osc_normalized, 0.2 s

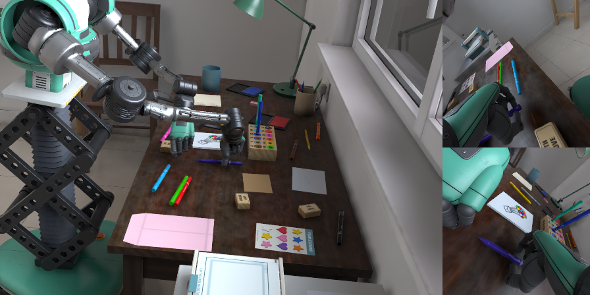R 562 -54 4, 0 0 -100, 0 100 0, 14, tips 19 26 107, 17 65 108, 7 44 66, -10 42 57, -22 40 52. L 402 -68 19, 1 2 -100, -5 100 2, 1, tips 18 -36 106, 19 -58 107, 7 -46 62, -10 -43 56, -22 -41 51. Base. Camera 570 -1510 780, -2 90 -44, 100 6 8

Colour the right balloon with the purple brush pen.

[-0.152, -0.003, 0.007, 0.000, 0.000, 0.000, 0.68, -0.003, 0.010, -0.002, 0.000, 0.000, 0.000, -0.003, -0.002, 0.022, 0.001, -0.010, 0.013, 0.004, -0.001, 0.017, -0.015, 0.000, 0.017, 0.000, 0.000, 0.000, 1.00, 0.000, 0.000, 0.000, -0.002, -0.007, 0.003, 0.000, 0.000, 0.000, 0.000, 0.000, 0.000, 0.000, 0.000, 0.000, 0.000, 0.000, 0.000]
